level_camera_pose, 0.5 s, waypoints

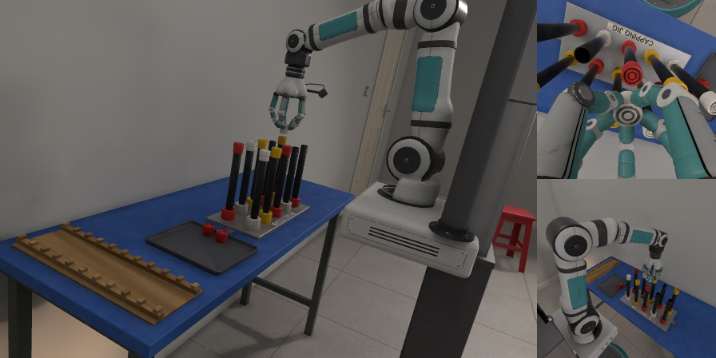R 82 156 1258, 0 100 0, -87 -1 -49, 25, tips 0 -19 145, 20 -7 145, 13 18 145, -12 17 146, -18 -6 145. Base. Camera 475, 4 26 96, 99 -17 0
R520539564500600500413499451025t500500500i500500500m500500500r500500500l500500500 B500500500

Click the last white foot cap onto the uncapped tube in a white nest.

R534543578500600500413500451010t500528481i463514469m479466468r523467467l537512469
